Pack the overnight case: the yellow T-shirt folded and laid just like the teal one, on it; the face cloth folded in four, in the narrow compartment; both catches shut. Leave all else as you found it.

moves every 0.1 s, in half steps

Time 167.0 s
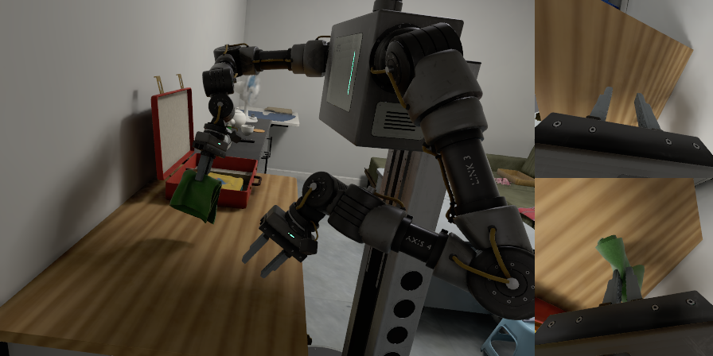C518 R459584497480591465456460420009e467503578 L501601414443582504418443506040e593566365

R497468586494530504500
R495470594494530504500e543478591
R493476598494530504500e551478594
R495484596494530504500
R495490594496530504500
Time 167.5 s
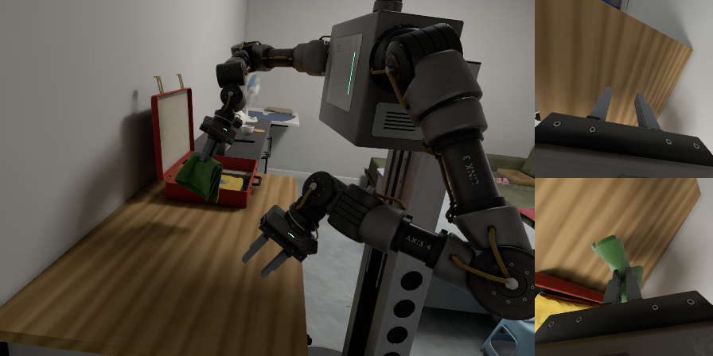C518 R458578522467589467438454436009e479498602 L501601414443582504418443506040e592566364

R495494596496528502500
R495496596498526502500
R495498598498526502500
R495498596498526504500
R495498598498526504500
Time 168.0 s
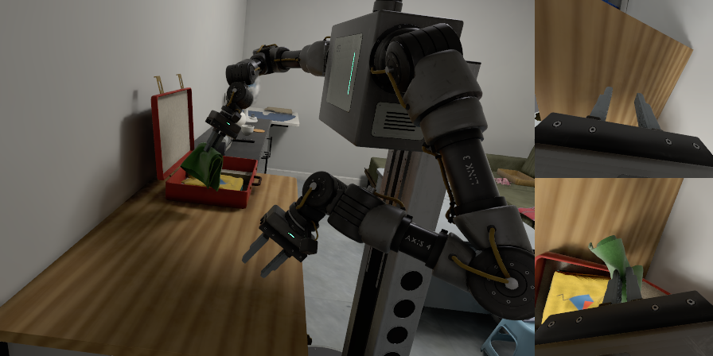C518 R456577548458587474426451453009e499498622 L501601414443582504418443506040e592566364

R495498598498526504500e580488553
R493498600498526502500e579486547
R493498598498526502500
R493498596498526504500
R493498596500526504500
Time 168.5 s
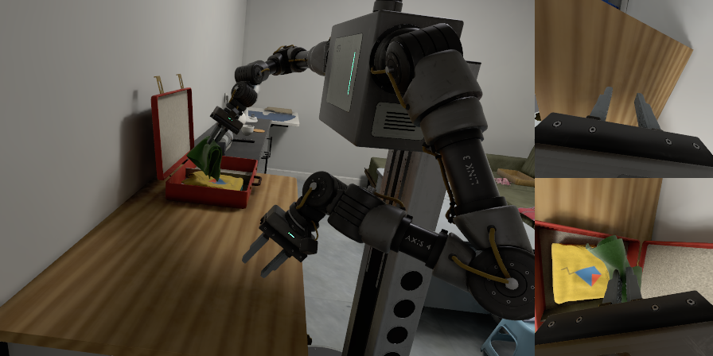C518 R454577575451586483419448472009e520496634 L501601414443582504418443506040e592566364

R493498596500524504500
R491500594498522504500
R491500592498520502500
R491502592500516502500
R491504594500514504500
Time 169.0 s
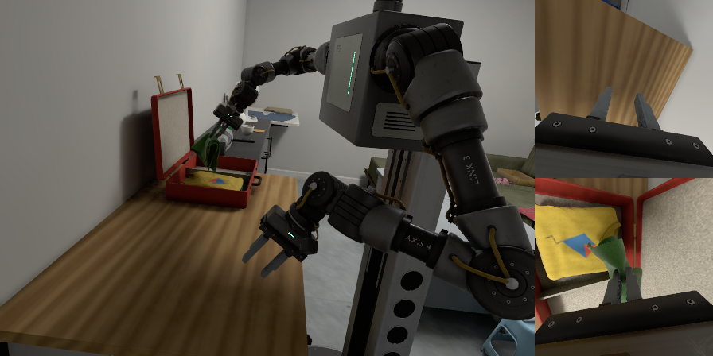C518 R452577600447584492417446487009e535495639 L501601414443582504418443506040e592566364

R491504592500514504500
R489506590500516504500
R489508584500514502500
R489508578500512502500
R488508572500514504500
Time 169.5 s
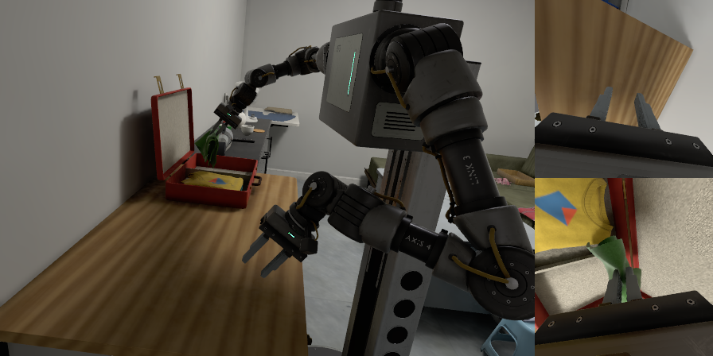C518 R449579622444583498417444496009e542494640 L501601414443582504418443506040e592566364

R488510566500514504500
R488512560500512502500
R488514554500510502500
R488518546500508502500
R489526538
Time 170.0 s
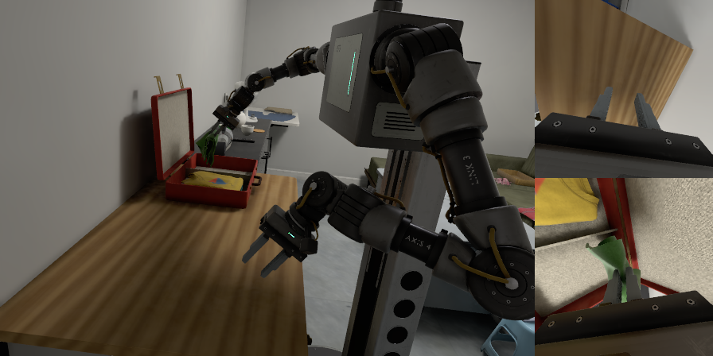C518 R446583637443582503418443504009e540495640 L501601414443582504418443506040e592566364

R489536534
R491540530500504500500
R491536524
R494522514
hold
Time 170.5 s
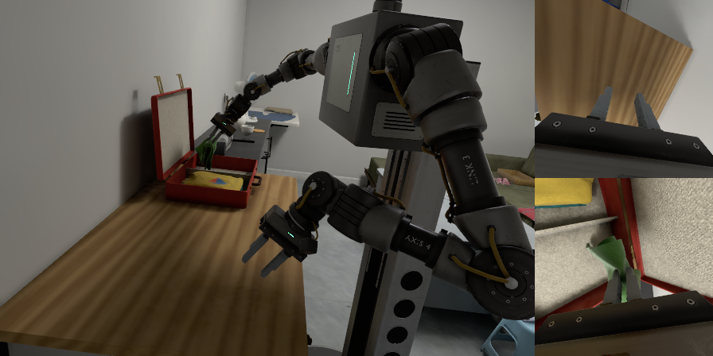C518 R444592643443582503418443505009e535498639 L501601414443582504418443506040e592566364

hold
R502498498
hold
R500500500
hold
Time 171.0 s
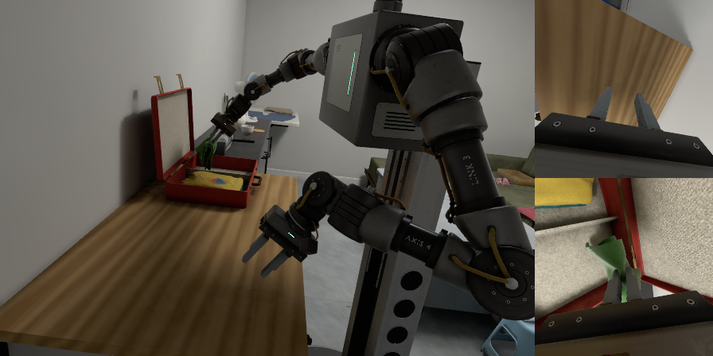C518 R444592643443582504418443505009e535498639 L501601414443582504418443506040e592566364

hold
hold
hold
hold
hold
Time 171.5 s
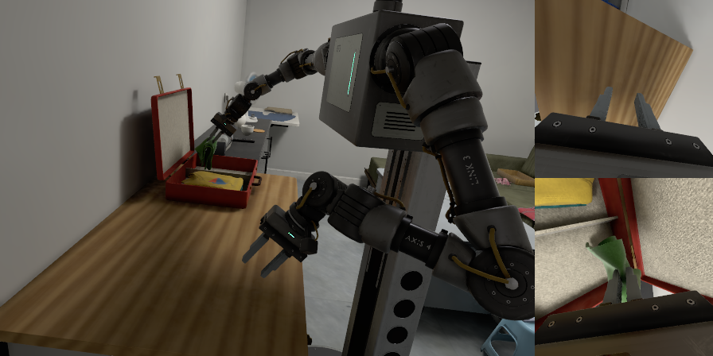C518 R444592643443582504418443504009e535498639 L501601414443582504418443506040e592566364

hold
R502506498
R504514498
R504518498
R506520498
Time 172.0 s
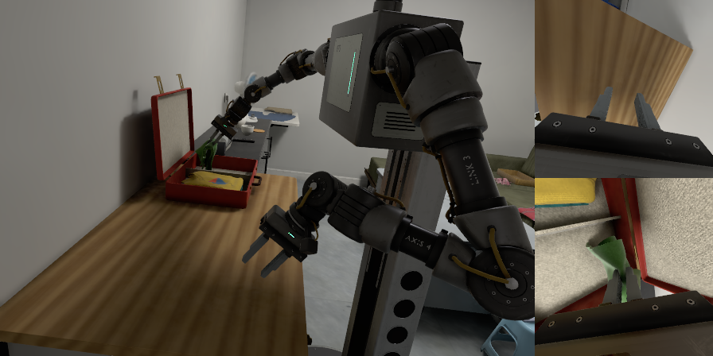C518 R444595642443582503418443504009e534499639 L501601414443582504418443506040e592566364

R508522496498500502500
R512524496
R514524496
R514522498e496500500
R518522499
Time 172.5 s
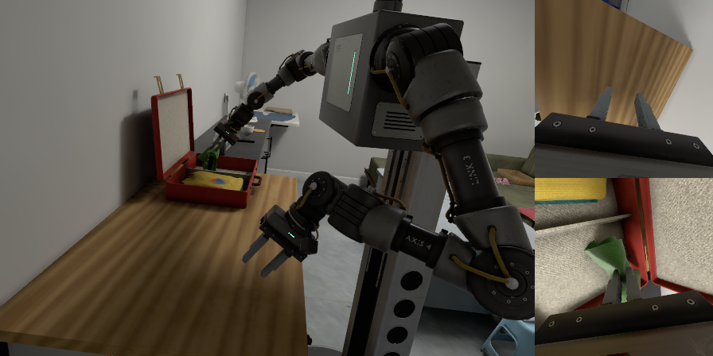C518 R448601642443582503418443504009e533500638 L501601414443582504418443506040e592566365

R520522499
R526524497
R526520497
R530518497500500498500
R530518497
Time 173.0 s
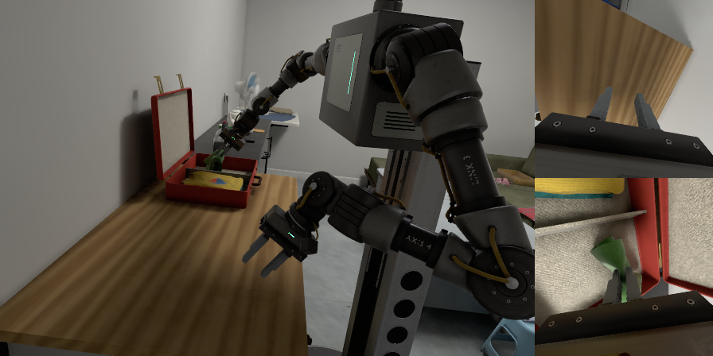C518 R455607641443582503418443504009e535501639 L501601414443582504418443506040e593566365

R532518497498502496500
R532516499
R532516499500500496500
R530518499500500496500
R528520497498502494500
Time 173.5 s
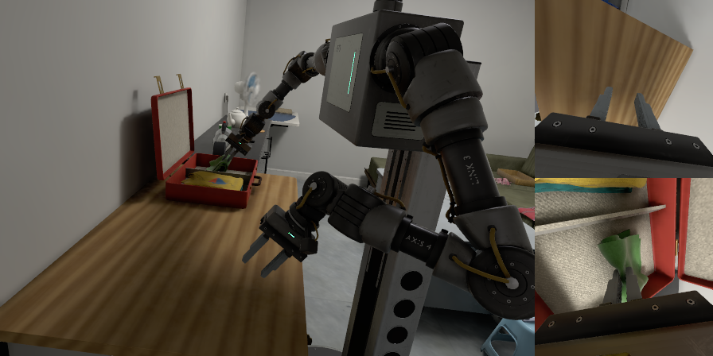C518 R463611641446584503416446505009e537501639 L501601414443582504418443506040e593566365

R528522497498502494500
R524522499500500494500
R524522499500500492500
R522520499498500492500
R518520499498500492500
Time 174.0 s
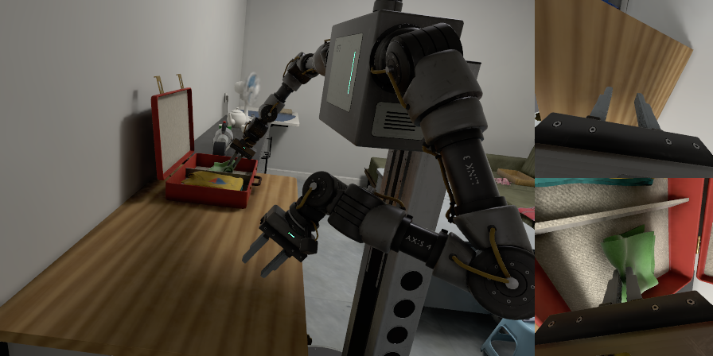C518 R469617640451587502413451505009e536502639 L501601414443582504418443506040e593566365

R516518499500500492500
R516518499500502490500
R514516500498502490500
R510514500498500492500
hold
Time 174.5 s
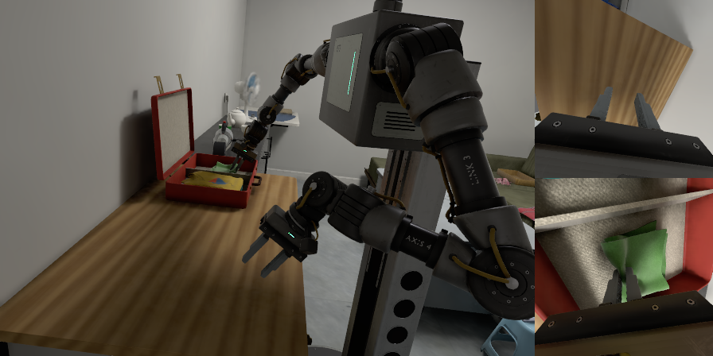C518 R472621640457591502410457505009e534504638 L501601414443582504418443506040e593566365

hold
hold
R500500500500500500515
hold
hold
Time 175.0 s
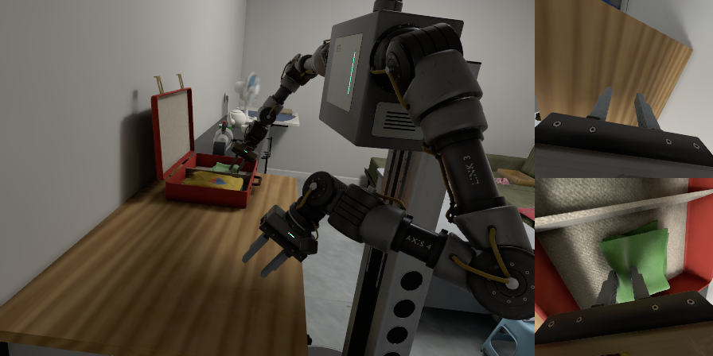C518 R473622640457590502410457505024e534504638 L501601414443582504418443506040e593566365

hold
R500500498500500498500
R502498498500500494500
R504496498500500488500
R506498500501500484500
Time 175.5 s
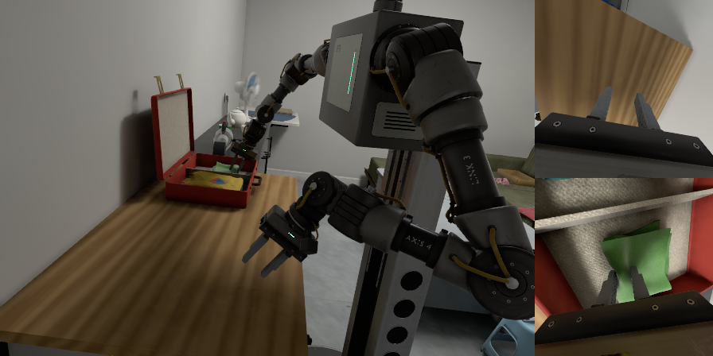C518 R473621640463593502407463505024e534504638 L501601414443582504418443506040e593566365

R510502500501500482500
R516506499501500480500
R518504499499500480500
R520504499499500480500
R520502499499500482500
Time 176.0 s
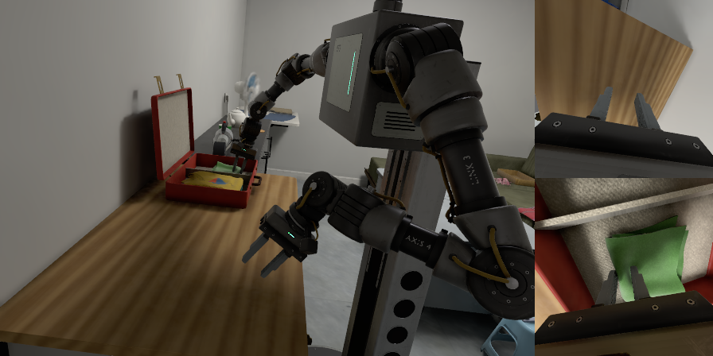C518 R478622640480598501402480505024e530504637 L501601414443582504418443506040e593566365

R520502497499500484500
R520502497501502484500e484498495
R520500499500500486500e484494495
R516496499498500490500
R514488498498500492500
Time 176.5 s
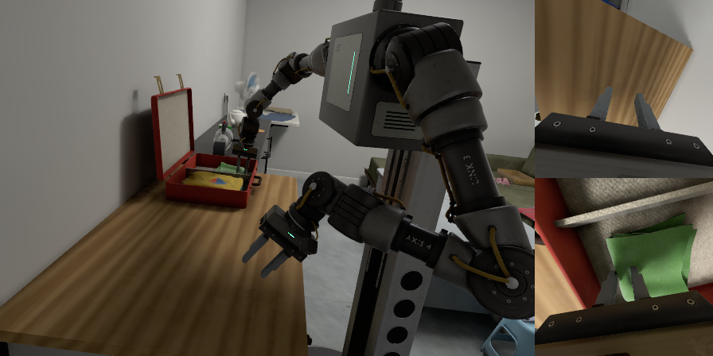C518 R482622639491600500401491506024e527503636 L501601414443582504418443506040e593566365

R512480498
R508468500
R504458500500500500503
R498448498500500502500
R496442500502500508504
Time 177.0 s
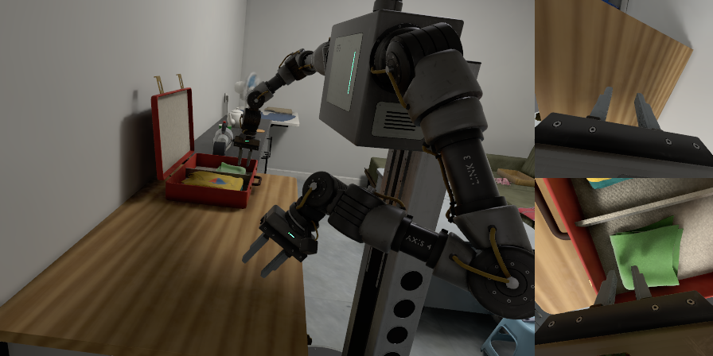C518 R483611639491600501401491505028e533499638 L501601414443582504418443506040e593566365

R496434502502500514500
R496428500501500518500
R492426500501500520500
R488426502501500522504
R486432500499500522500
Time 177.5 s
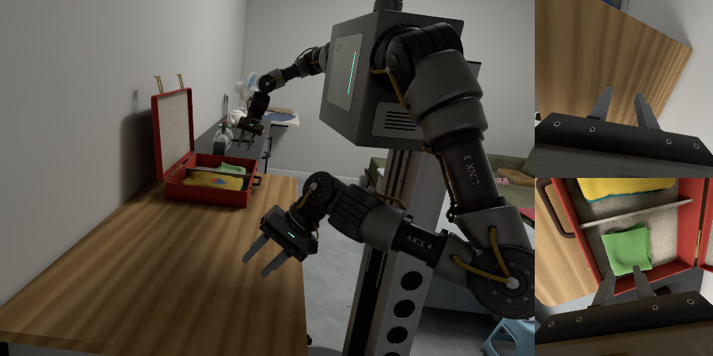C518 R481592640473596502404473505032e551493641 L501601414443582504418443506040e593566365

R486444500499500520500e558498500
R492468502500500514500
hold
R500500500
hold
